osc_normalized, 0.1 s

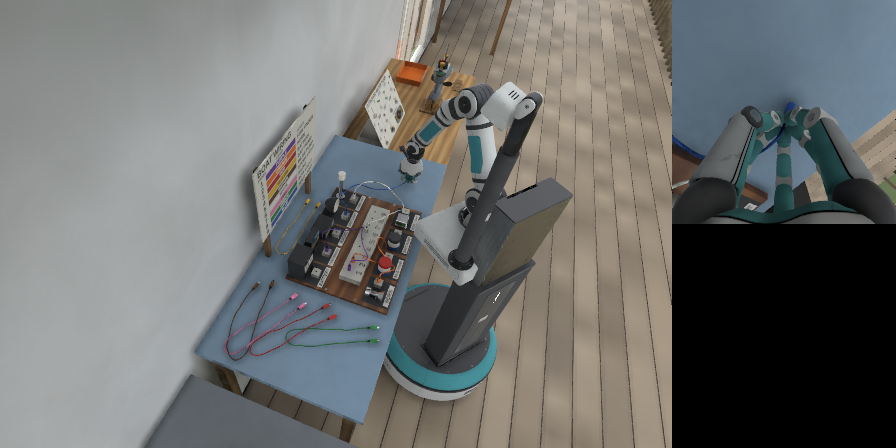R 510 -34 849, 15 -13 -98, -85 -52 -6, 8, tips 0 -12 146, 12 -4 146, 7 10 146, -7 10 146, -12 -4 146. Base. Camera -575 1032 2196, 56 -35 -76, -49 -87 4

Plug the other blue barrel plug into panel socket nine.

[0.000, 0.000, 0.000, 0.000, 0.000, 0.000, 1.00, 0.000, 0.018, -0.015, -0.027, 0.012, -0.018, -0.014, -0.026, -0.020, 0.013, -0.027, -0.019, 0.030, 0.014, -0.021, 0.000, 0.000, 0.000]
